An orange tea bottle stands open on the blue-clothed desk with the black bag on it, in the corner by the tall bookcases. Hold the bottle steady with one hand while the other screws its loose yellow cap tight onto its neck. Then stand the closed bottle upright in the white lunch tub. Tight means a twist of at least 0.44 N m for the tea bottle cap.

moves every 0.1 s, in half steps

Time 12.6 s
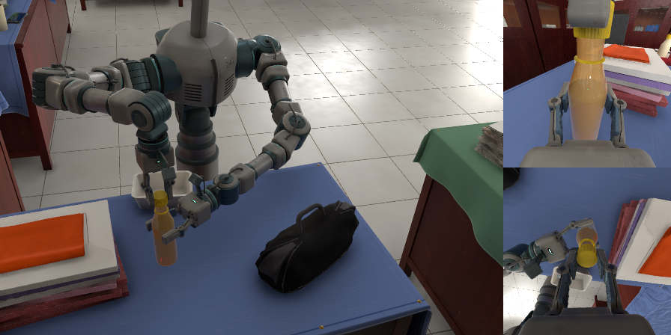C536 R452678469500600500413500450032e387634514 L450704466430505429429500570052e536693570

R500516502
R500518502
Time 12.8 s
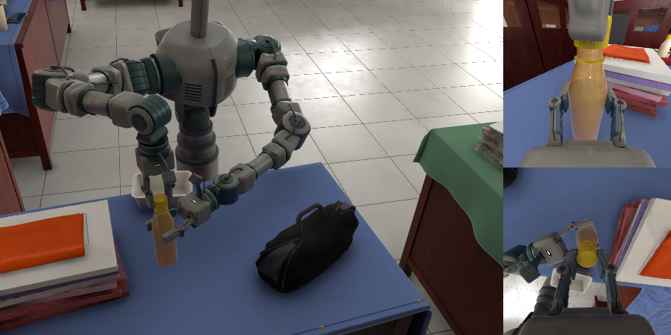C536 R452681469500600500413500450032e386635514 L450704466430505429429500570052e536693570

R500510502500504500500
R500502504500528500500e506496499
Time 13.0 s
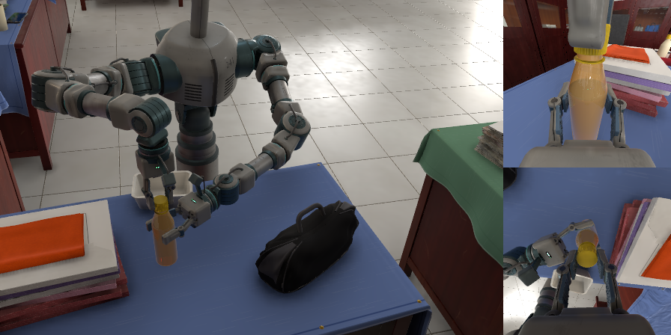C536 R452682469501600500413501451032e386636514 L450704466430505429429500570052e536693570

R500502504500556502500
R502502502500582502500
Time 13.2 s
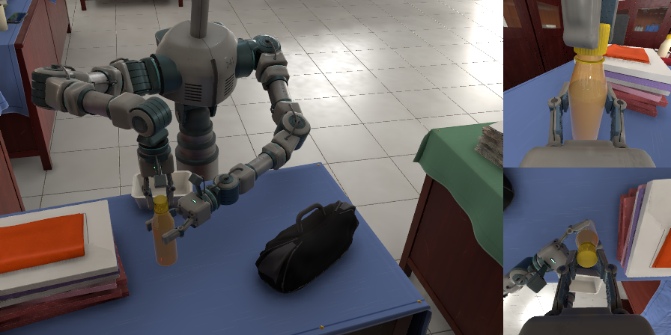C536 R452682469501600500405501469032e386635514 L450704466430505429429500570052e536694570

R502502502500600502500
R500502502500610500500e508490501
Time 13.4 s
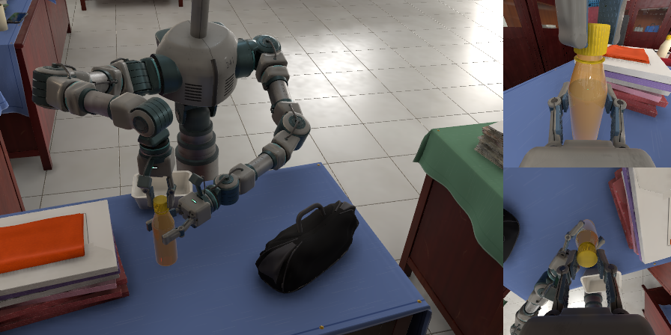C536 R453682469501600500401501516032e387634515 L450704466430505429429500570052e536694570

R498502502500612500500
R498502500500610502500
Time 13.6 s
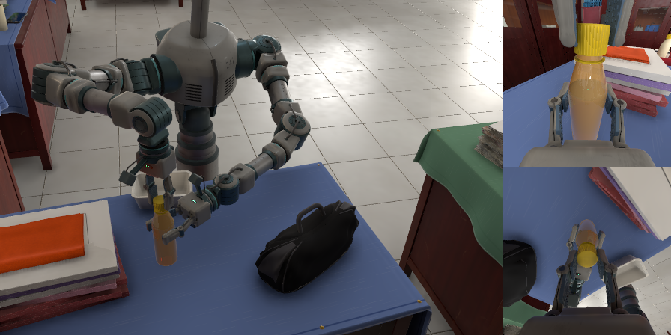C536 R453682469501600500416501554032e387633515 L450704466430505429429500570052e536694569

R500502500502612502500e512490501
R500502500502612502500
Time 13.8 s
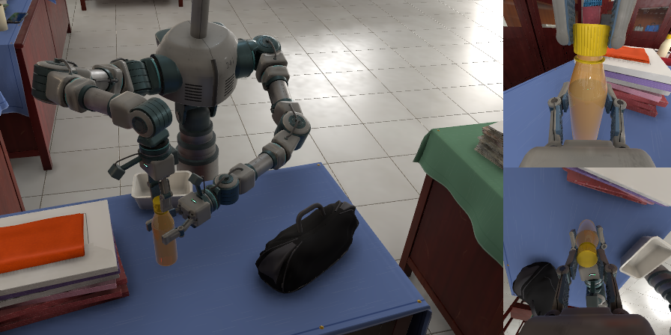C536 R453682469501600500445501584032e387631516 L450704466430505429429500570052e536693569

R498502502500610502500e514486501
R498500502502612502500
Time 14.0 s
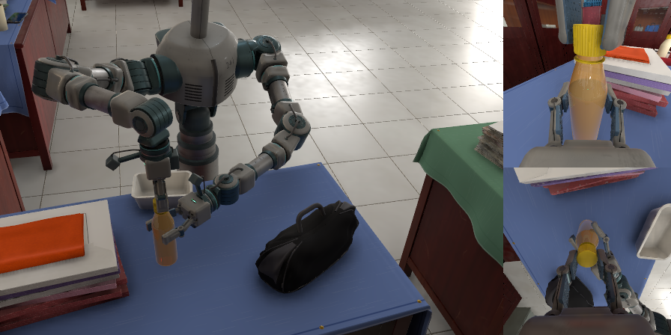C536 R453682469501600500473501596032e387630516 L450704466430505429429500570052e536694569

R498500502502612502500e512502495
R498500502502610502500
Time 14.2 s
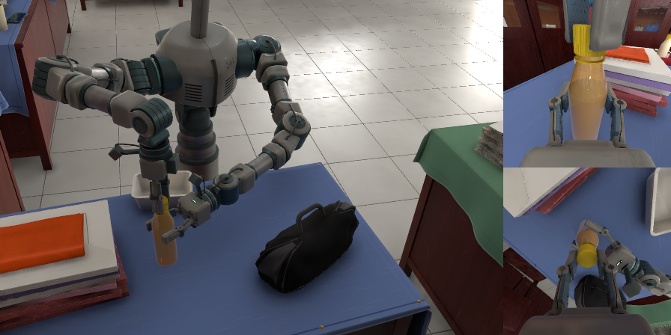C536 R453682468501600499525500597032e388629516 L450704466430505429429500570052e536694569

R496500502502610502500
R496500502502612502500e509506493
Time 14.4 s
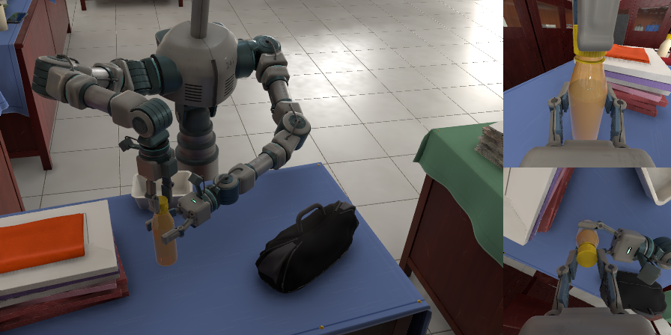C536 R453682468501600499562500579032e388629517 L450704466430505429429500570052e536693569

R496500502504610502500
R496500502502610502500
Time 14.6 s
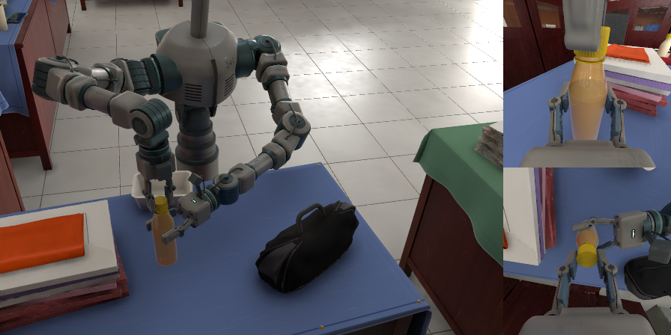C536 R452682468501600500588500547032e388629516 L450704466430506429429500570052e536693569

R498500504502610502500e508506495
R498500504502610500500
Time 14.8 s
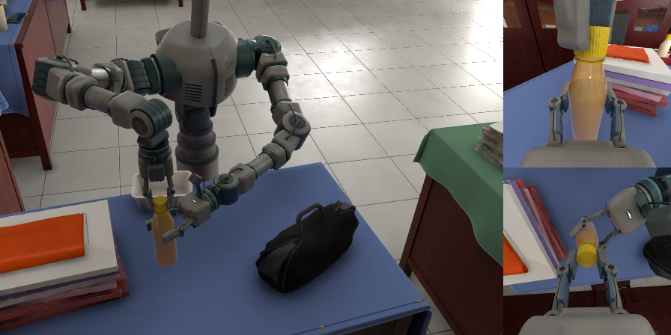C536 R452682468501600499600500507032e388629516 L450704466430505429429500570052e536694570

R496500504502610500500
R498500504502598500500
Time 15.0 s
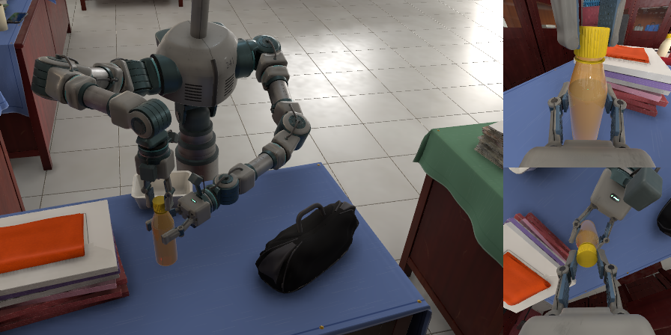C536 R452682468501600500597499477032e387629517 L450704466430505429429501570052e536694569

R498500504502586502500e505510493
R498500504502570502500
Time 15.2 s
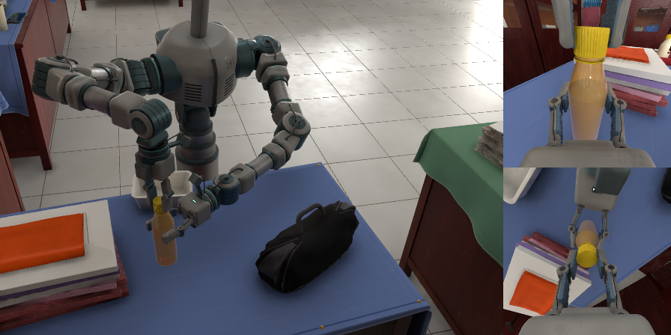C536 R452682468500600500581500441032e387630516 L450704466430505429429500570052e536694570

R498500504500552500500
R498500504500542500500
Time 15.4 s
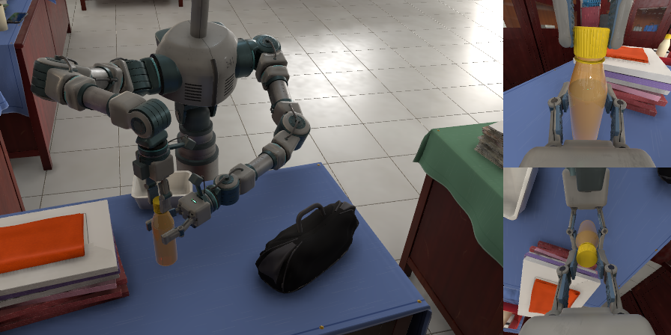C536 R452682468501600500570499428032e387630516 L450704466429505430430501571052e536694570

R500500504500538502500
R500500502502534502500
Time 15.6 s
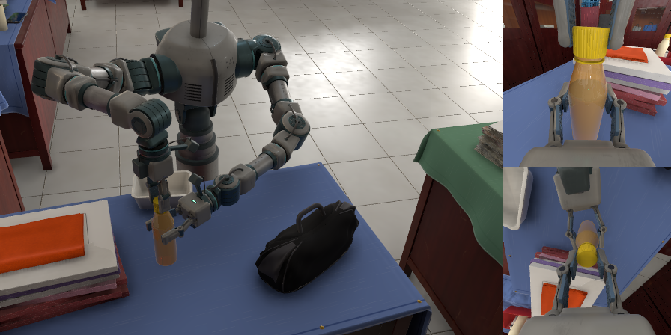C536 R452682468500600500563500422032e387629516 L450704466429505430430501571052e536694570

R500500502500530500500
R500500504500528500500 L502498502
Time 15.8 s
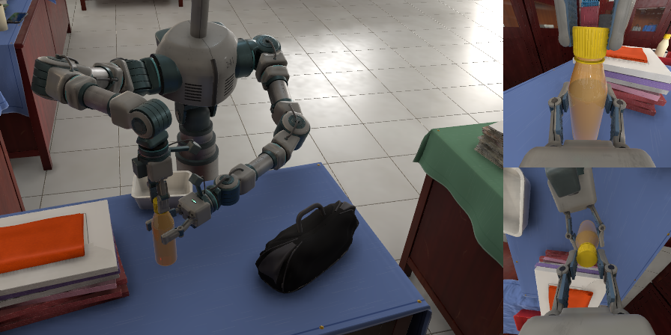C536 R452682468500600500553500415032e387629516 L450704466428505430430500572051e536694569

R498500502500528500500
R498500502500526500500e503510494
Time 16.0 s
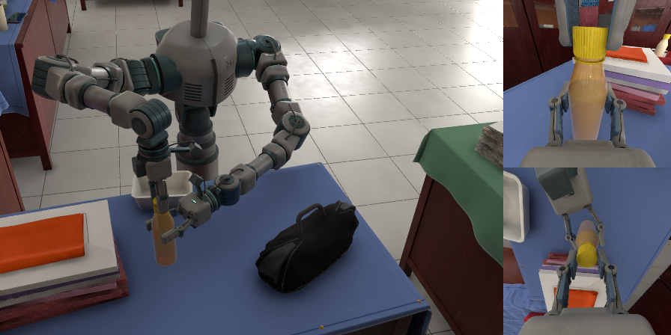C536 R452682468500600500547500412032e387629517 L450704466428505431431500572051e536694569

R498500502500524500500
R500500502500524500500
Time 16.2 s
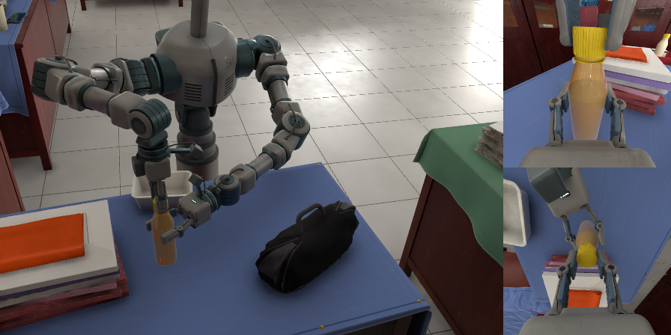C536 R452682468501600500539500408032e387630516 L450704466428505431431500572051e536693569

R500500502500524500500
hold
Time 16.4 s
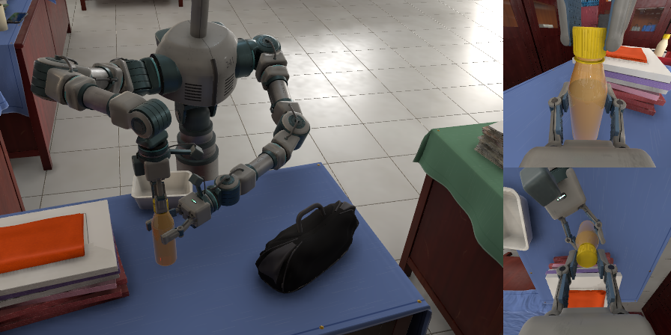C536 R452682468501600500533500406032e387630516 L450704466428505431431500572051e536693569

hold
hold
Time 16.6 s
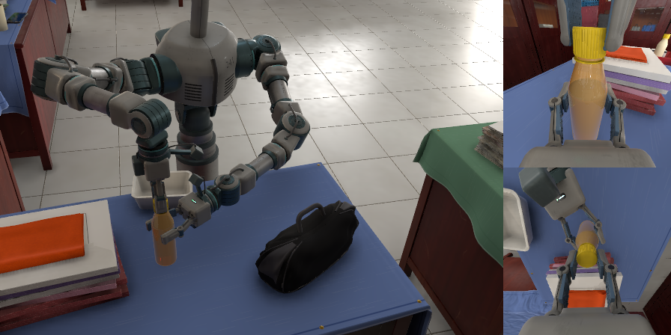C536 R452682468501600500533500406032e387630516 L450704466428505431431500572051e536693569

R500500502500506502520
hold
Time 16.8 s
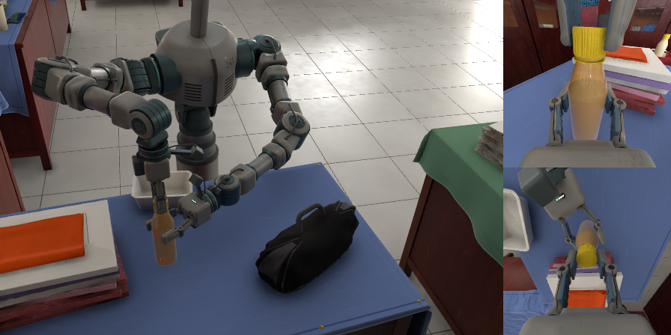C536 R452682468500600500533500405033e387630516 L450704466428505431431500572051e536693569

hold
hold
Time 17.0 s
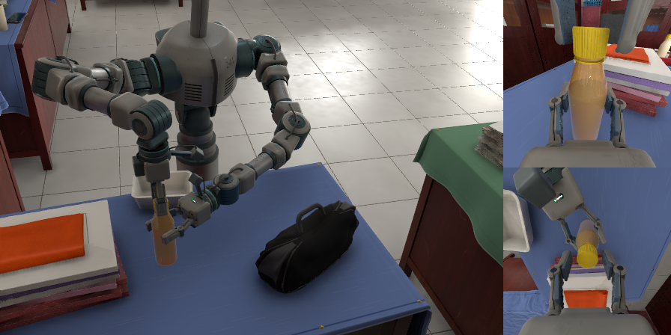C536 R452683468500600500531500405052e387630516 L450705466430506429429500570051e536693569

hold
hold
